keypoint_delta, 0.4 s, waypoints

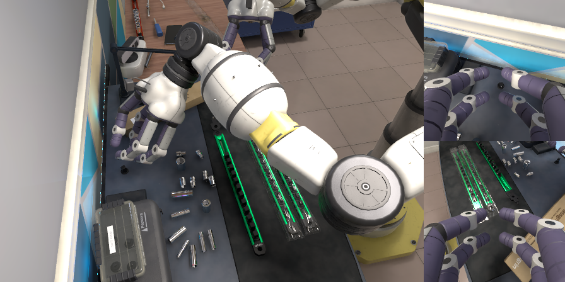R 94 653 880, -10 73 -68, -99 1 16, 23, tips 29 -27 234, 29 22 234, -29 22 234, -29 -22 234. L -240 676 567, -60 74 -32, -45 2 89, 23, tips 29 26 234, 29 -23 234, -29 -23 234, -29 22 234. Camera 784, -2 75 66, 100 2 0

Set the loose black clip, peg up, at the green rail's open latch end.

R498504491501506506492505508t500501501i500504501m500504501r500496501 L475515515498498499505499493t500499500i500497501m500497501r500503501
